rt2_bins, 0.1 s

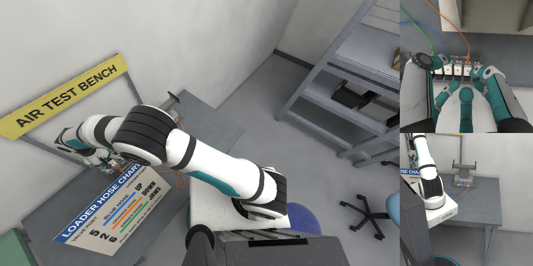R 266 633 1076, 5 4 -100, 5 100 5, 54, tips 0 -59 146, 22 -7 147, 14 20 147, 12 -17 93, -21 -7 146. Base. Camera 6 189 1796, 48 -2 -87, -4 -100 0

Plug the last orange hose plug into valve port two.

0 126 124 141 128 128 130 169 128 128 128 128 128 128 128 128 128 128 128 128 128 128 128 128 128 128
